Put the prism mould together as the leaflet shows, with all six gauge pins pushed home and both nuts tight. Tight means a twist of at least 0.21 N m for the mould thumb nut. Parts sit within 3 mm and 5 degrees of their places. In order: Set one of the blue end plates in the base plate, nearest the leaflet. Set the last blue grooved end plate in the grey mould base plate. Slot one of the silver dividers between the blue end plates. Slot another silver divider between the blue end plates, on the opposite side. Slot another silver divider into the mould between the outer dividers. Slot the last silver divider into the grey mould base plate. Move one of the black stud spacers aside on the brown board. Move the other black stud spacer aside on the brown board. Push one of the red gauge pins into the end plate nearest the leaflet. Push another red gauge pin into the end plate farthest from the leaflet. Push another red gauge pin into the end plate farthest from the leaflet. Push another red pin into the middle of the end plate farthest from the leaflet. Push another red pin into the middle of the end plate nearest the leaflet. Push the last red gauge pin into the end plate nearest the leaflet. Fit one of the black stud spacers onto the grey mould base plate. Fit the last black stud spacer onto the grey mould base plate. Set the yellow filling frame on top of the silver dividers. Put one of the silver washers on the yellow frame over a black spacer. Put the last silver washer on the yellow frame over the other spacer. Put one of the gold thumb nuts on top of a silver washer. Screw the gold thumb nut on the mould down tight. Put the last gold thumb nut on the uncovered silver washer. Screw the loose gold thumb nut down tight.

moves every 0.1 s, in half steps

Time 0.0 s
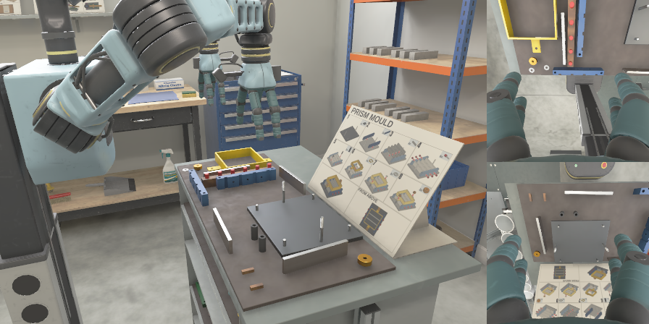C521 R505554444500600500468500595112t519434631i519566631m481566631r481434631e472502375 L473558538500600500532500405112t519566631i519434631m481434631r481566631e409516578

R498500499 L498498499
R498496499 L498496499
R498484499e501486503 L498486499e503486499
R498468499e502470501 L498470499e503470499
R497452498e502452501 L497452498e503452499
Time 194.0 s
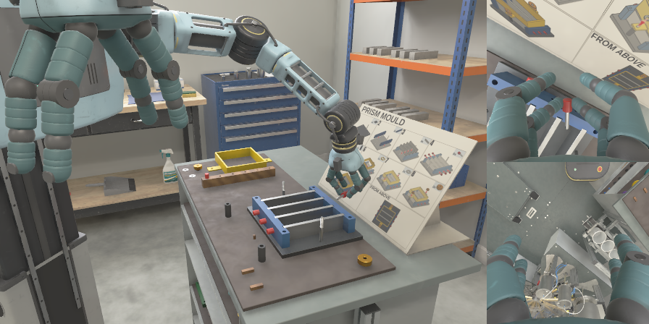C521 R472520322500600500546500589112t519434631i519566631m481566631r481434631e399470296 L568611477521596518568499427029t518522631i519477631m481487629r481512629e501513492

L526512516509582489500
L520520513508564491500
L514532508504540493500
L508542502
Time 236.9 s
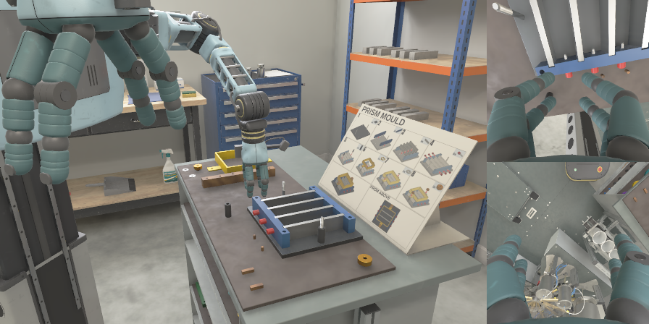C521 R471520322500600500546500589112t519434631i519566631m481566631r481434631e399471296 L501606474501600500515500401032t518524632i519476631m481476631r481524631e469509522

L388548579500456504500e398468531
L424564552501470503500e459474513
L459564529501482503500e501484498
L482548510e515492495
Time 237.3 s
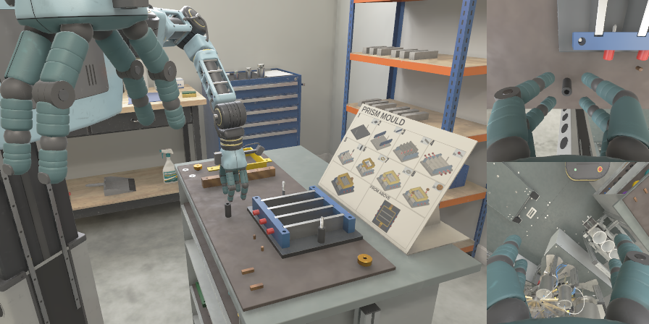C521 R471520322500600500546500589112t519434631i519566631m481566631r481434631e399470296 L489614483500600500531500405032t518524632i519476631m481476631r481524631e460505525

hold
hold
hold
R500502496
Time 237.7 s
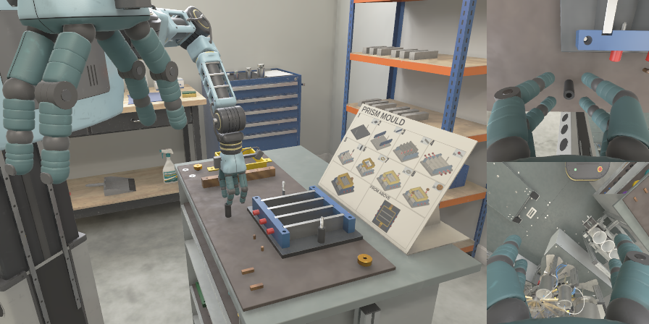C521 R471520322500600500546500589112t519434631i519566631m481566631r481434631e399471296 L488616483500600500532500405032t518524632i519476631m481476631r481524631e462505524

hold
hold
hold
hold
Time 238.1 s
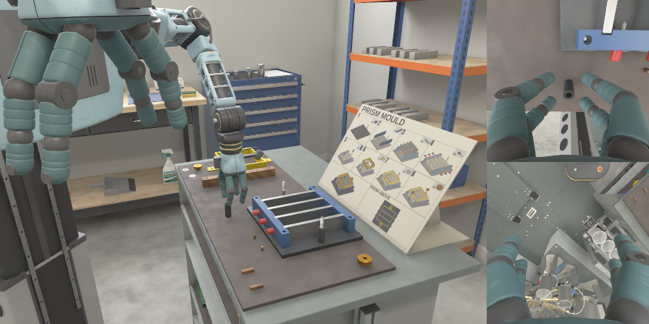C521 R471520322500600500546500589112t519434631i519566631m481566631r481434631e399471296 L488616483500600500532500405032t518524632i519476631m481476631r481524631e463505524

hold
L500502493
hold
hold
hold
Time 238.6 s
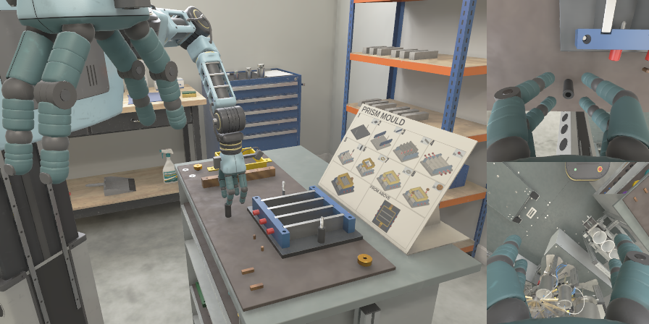C521 R471520322500600500546500589112t519434631i519566631m481566631r481434631e399471296 L488616483500600500532500405032t518524632i519476631m481476631r481524631e463506524

hold
L502516497t500498500i500501500m500501500r500499501
L502528497
L502536497500502500500r500499500
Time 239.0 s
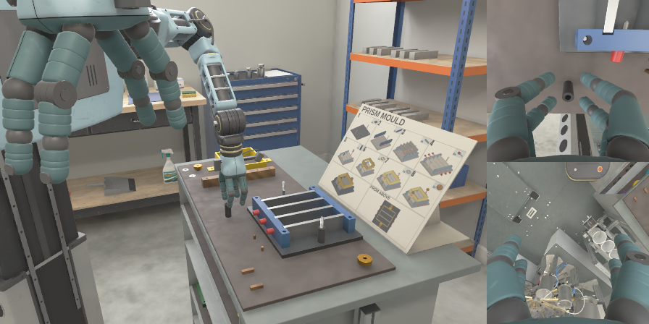C521 R471520322500600500546500589112t519434631i519566631m481566631r481434631e399471296 L488619483500600500532500405030t518523632i519477631m481477631r481523632e464506524

L502536497i500501500
L500526496
L500516496
hold
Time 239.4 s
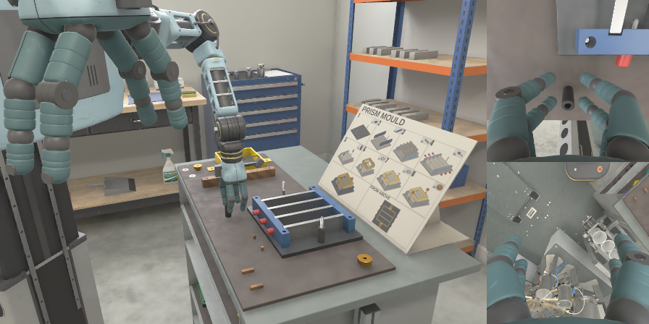C521 R471520322500600500546500589112t519434631i519566631m481566631r481434631e399471296 L488623483500600500531500405029t518523632i519477631m481477631r481523631e468508522

hold
hold
hold
Lm500508501r500493501
Lm500513497r500488497
